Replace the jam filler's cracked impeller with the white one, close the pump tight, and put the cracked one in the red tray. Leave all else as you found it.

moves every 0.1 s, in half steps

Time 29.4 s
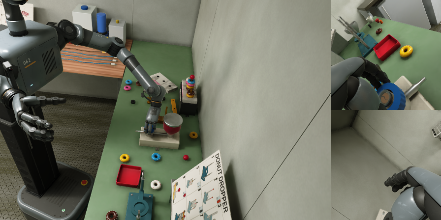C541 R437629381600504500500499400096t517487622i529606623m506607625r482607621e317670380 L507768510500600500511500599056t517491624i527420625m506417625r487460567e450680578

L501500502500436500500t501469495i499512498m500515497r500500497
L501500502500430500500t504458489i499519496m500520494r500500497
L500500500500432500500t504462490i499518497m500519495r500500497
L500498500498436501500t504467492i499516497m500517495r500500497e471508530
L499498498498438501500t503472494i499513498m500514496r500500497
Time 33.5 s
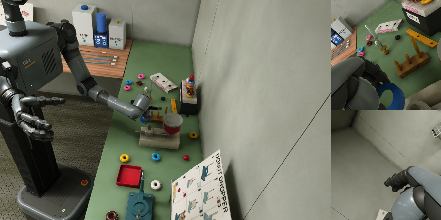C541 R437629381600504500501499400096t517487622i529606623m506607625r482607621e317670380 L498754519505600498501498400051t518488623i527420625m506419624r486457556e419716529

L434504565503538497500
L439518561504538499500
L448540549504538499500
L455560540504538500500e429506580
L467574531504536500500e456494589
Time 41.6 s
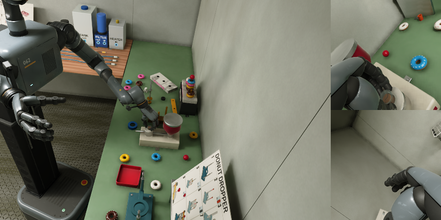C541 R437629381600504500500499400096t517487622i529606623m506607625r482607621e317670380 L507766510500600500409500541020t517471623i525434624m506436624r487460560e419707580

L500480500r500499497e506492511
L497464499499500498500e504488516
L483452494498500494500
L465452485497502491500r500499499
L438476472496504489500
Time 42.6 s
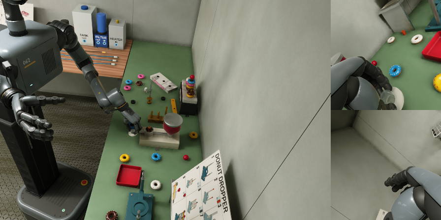C541 R437629381600504500500499400096t517487622i529606623m506607625r482607621e317670380 L484765499509600496411510544020t517471623i525434624m506436624r487458557e401712581

L445584471502504506500
L454584474506504511500e490516474
L470572483506504511500e506510476
L486556490505504509500e510508481
L494540496e508506486
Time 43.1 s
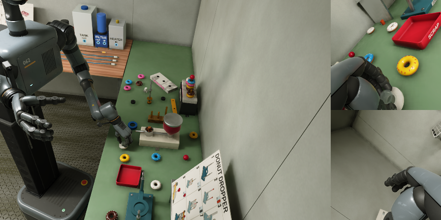C541 R437629381600504500500499400096t517487622i529606623m506607625r482607621e317670380 L471787492501600500412501548020t517471623i525434624m506436624r487458557e399717574

L500526500501500502500e503504490
L501510502
hold
hold
hold
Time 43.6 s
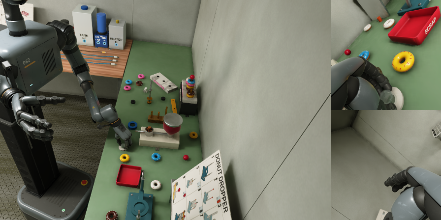C541 R437629381600504500500499400096t517487622i529606623m506607625r482607621e317670380 L471790492500600500412500548020t517471623i525434624m506436624r487458557e399717573

L500500500
hold
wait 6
Lt500492499i500504500m500504499
Lt500498500i500501500m500501500
Lt500501500i500499500m500499500
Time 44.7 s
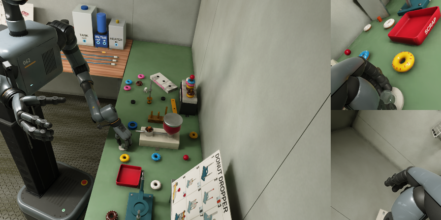C541 R437629381600504500500499400096t517487622i529606623m506607625r482607621e317670380 L471790492500600500412500548020t517472623i525434624m506436624r487458557e399717573

Lt500501500m500499500
Lt500502500i500498500m500498500
Li500498500m500498500
Lt500502500i500498500
Li500499500
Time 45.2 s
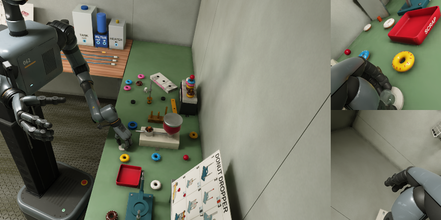C541 R437629381600504500500499400096t517487622i529606623m506607625r482607621e317670380 L471790492500600500412500548026t517475623i526431624m506433624r487458557e399717573

hold
hold
L500496500t500502500i500498500m500496500r500501502
L500480500t500505500i500495500m500493500r500501505
L501462502t500505500r500501505
L505442507496498495500t500504500r500501506
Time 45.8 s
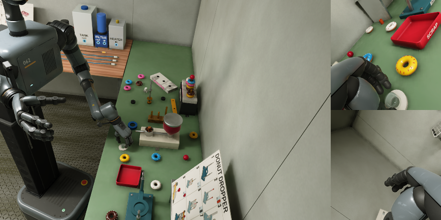C541 R437629381600504500500499400096t517487622i529606623m506607625r482607621e317670380 L471784492501600499412501548036t517480623i526427624m506426624r487459562e399716575

L512428510494498489500i500498500r500501505
L526420518493496488500m500499500
L544418526494496489500r500500502
L557424534498496494500e533478531
L568434539501496497500e546474528
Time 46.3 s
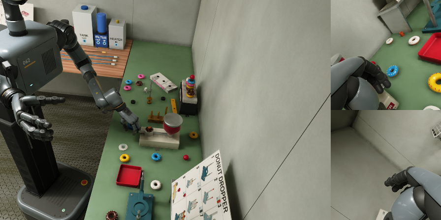C541 R437629381600504500501499400096t517487622i529606623m506607625r482607621e317670380 L481765498509599495411510544039t517481623i526425624m506425624r487460566e401712582

L575442541502496499500e553474523
L580452543503496501500
L582470544505496507500
L577488542505496513500
L561506533505496513500
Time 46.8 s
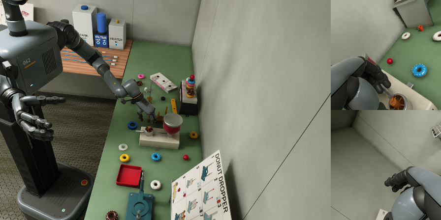C541 R437629381600504500500499400096t517487622i529606623m506607625r482607621e317670380 L504754511503600499409503541039t517481623i526425624m506425624r487460566e416705586

L540516521503498509500
L519512510
hold
hold
hold
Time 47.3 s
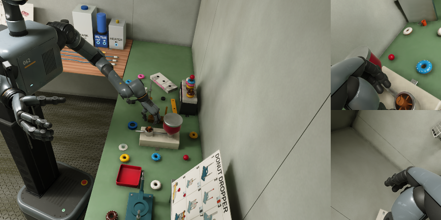C541 R437629381600504500500499400096t517487622i529606623m506607625r482607621e317670380 L507756513500600500409500541039t517481623i526425624m506425624r487460566e420704585

L497516492t500497500i500502500m500503500
L497532486t500496500i500504500m500504500
L498534488t500496500m500504500
L500532496t500496500i500504500m500504500
L499530498i500504500m500504500
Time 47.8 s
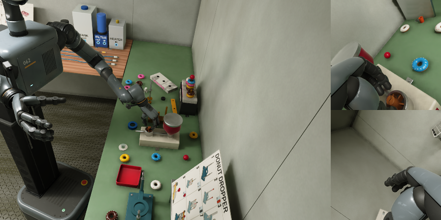C541 R437629381600504500500499400096t517487622i529606623m506607625r482607621e317670380 L507764511500600500409500541029t517476623i526430624m506430624r487460566e420706582

L498526501t501500500i500499500m500501500
L498516501t501494499i500502500m500503499r500500499
Lt500501500i500499500m500500501r500500501
L500500500t500495499i500503499m500503499r500500499
Lt499501501i500501501m500501501r500500501
Lt500498501i500503501m500505500
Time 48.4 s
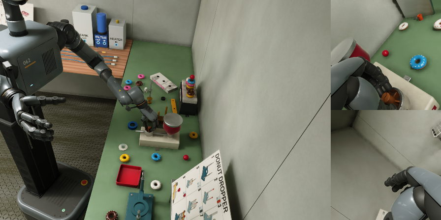C541 R437629381600504500500499400096t517487622i529606623m506607625r482607621e317670380 L507767511500600500409500541023t517473623i525432625m506434624r487460566e419707581

Lt500498501i500503501
Lt500496500i499506500m500505500
Lt500495500i499506500m500505500
Lt500495500i499507500m500505500
Lt500496500m500500499
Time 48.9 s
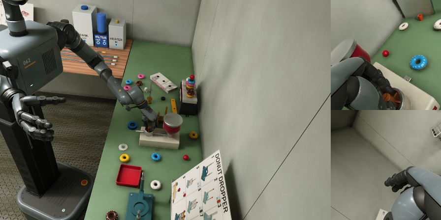C541 R437629381600504500500499400096t517487622i529606623m506607625r482607621e317670380 L507767510500600500409500541012t517468624i525439625m506440625r487460567e419707581

Lt500499500i500503499m500501499
Lt500494498i500505498m500504498r500500499
Lt501489496i499508497m500507498r500500497
Lt501488496
Lt501488496i499509497m500507497r500500497
Lt501489497i499508498m500506498r500500497
Lr500500497
Lt502488496i499508497m500507497r500500497
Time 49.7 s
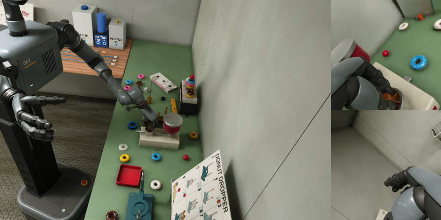C541 R437629381600504500500499400096t517487622i529606623m506607625r482607621e317670380 L507767510500600500409500541009t517466623i525440625m506441625r487460562e419707581

Lt502483494i499511496m500509496r500500497
L498496501t503474489i499515494m500514494
L498494501t504472487i499516493m500514493r500499498
L501490502t503475489i499515494r500499498
L500482500t504472488i499516494m500515493
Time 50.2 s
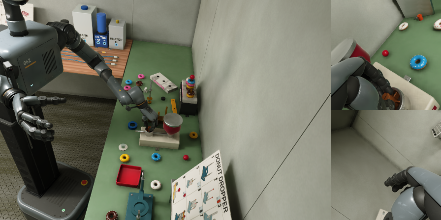C541 R438629381600504500500499400096t517487622i529606623m506607625r482607621e317670380 L507767511500600500409500541007t517465623i525441625m506441625r487459558e419707581

L500472500r500499499
L498464501
L497458499498502494500m500515492r500499499
L494460496496502489500
L489464483494506479500
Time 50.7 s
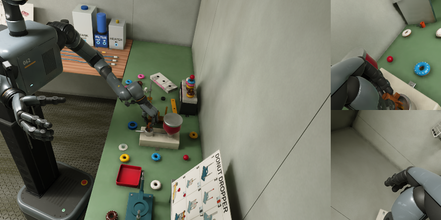C541 R437629381600504500501499400096t517487622i529606623m506607625r482607621e317670380 L506758510505600498409505541007t517465623i525441625m506441625r486458557e418706584

L484466468491510471500
L478476453488512468500
L475488439486514467500
L470498424487516471500
L467506412487518477500
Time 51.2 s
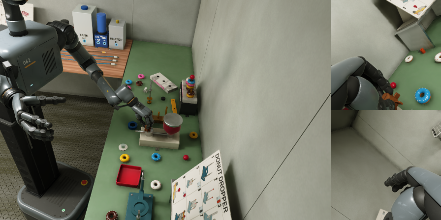C541 R437629381600504500501499400096t517487622i529606623m506607625r482607621e317670380 L501752495531594486420534550007t517465623i525441625m506441625r486458556e407713579

L468512403491520486500e489526453
L467520399495522493500e511516455
L469524399497522499500
L469530399499522503500
L470532400504522505500
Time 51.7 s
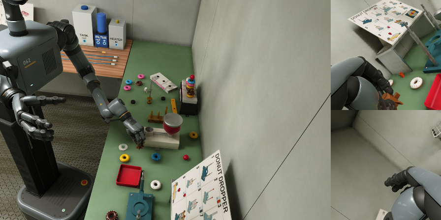C541 R437629381600504500500499400096t517487622i529606623m506607625r482607621e317670380 L493758468533591475434541562007t517465623i525441625m506441625r486458556e409718566

L471534404507520508500
L474534414514518516500
L481534426521516522500
L487536441524514525500
L489538453526512524500
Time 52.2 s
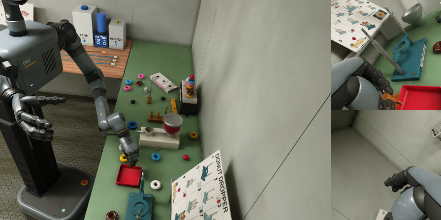C541 R437629381600504500500499400096t517487622i529606623m506607625r482607621e317670380 L486767447517597483440524576007t517465623i525441625m506441625r486458556e425714551

L492538467525512523500
L496536478522510520500
L498522490511504513500
L499506498
L501500502500500500500
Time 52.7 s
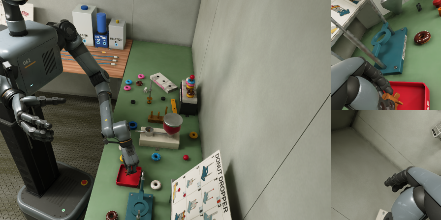C541 R437629381600504500500499400096t517487622i529606623m506607625r482607621e317670380 L484776441500600500444500583007t517465623i525441625m506441625r486458556e434709540

hold
L500502500
L499518498
L499536498
L500542500
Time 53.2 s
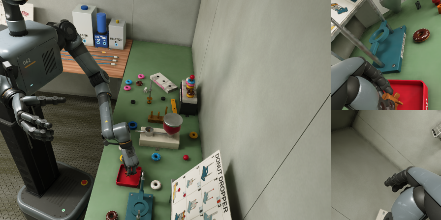C541 R437629381600504500500499400096t517487622i529606623m506607625r482607621e317670380 L484778441500600500444500583007t517465623i525441625m506441625r486458556e433710539

L501536502
L500526500
L500520500
hold
L499504503
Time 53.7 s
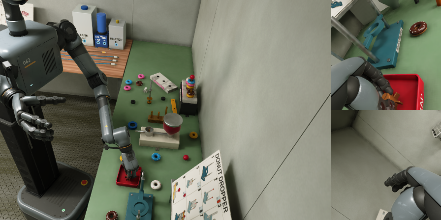C541 R437629381600504500500499400096t517487622i529606623m506607625r482607621e317670380 L484786441500600500444500583007t517465623i525441625m506441624r486458556e432710536

hold
L501504502
Lt503479492i499512496m500511495
Lt501493498i500504499m500504499
Lt500501500i500499500m500499500
Lt500501500i500499500
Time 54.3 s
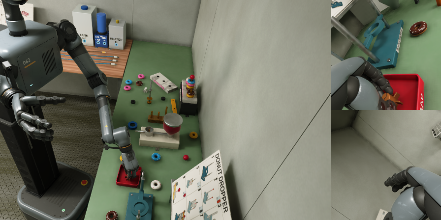C541 R437629381600504500500499400096t517487622i529606623m506607625r482607621e317670380 L485786441500600500444500583011t517467623i525439625m506440625r486458556e431710536

Lt500501500i500498500m500498500
Lt500502500i500498500m500497500
Lt500505500i501495500m500494500r500501502
Lt499505500i501495499m500494500r500501505
Lt500503500i500497499m500497500r500501505
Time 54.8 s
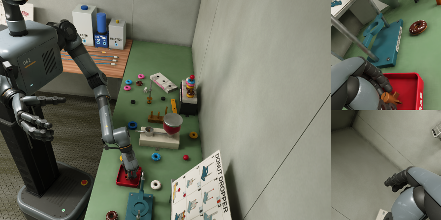C541 R437629381600504500500499400096t517487622i529606623m506607625r482607621e317670380 L485787441500600500444500583021t517472623i525434625m506434625r487459560e431710536

Lr500501506
L500496500t500503500i500498500m500498500r500501505e508496504
L500484500t500508500i501492500m500492500r500501504
L499468503t500511500i501489500m500489500
L497446514494496496500r500500501
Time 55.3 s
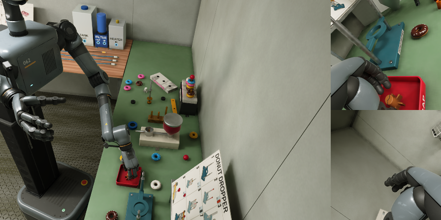C541 R437629381600504500501499400096t517487622i529606623m506607625r482607621e317670380 L484781441501600499444501583039t517481623i526425624m506425625r487460566e433710538

L492432531488490490500
L487438562484484485500
L481452588481482484500
L479466604480482482500
L478476608482482481500
